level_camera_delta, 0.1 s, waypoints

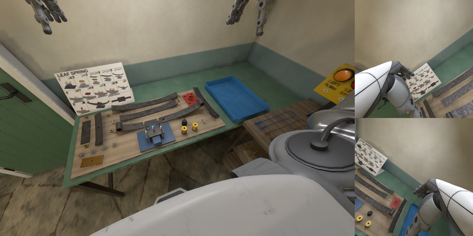R 203 112 451, 0 100 0, -35 0 94, 104, tips 9 -10 133, 25 112 135, 7 113 135, -11 113 131. L -357 100 433, 0 100 0, 35 0 -94, 104, tips 9 10 133, 25 -112 135, 7 -113 135, -11 -113 131. Base. Head -21 52. Camera 690, 0 79 61, 100 0 0

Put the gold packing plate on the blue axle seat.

R498499501500500500500 L498500501500500500500 B485488496
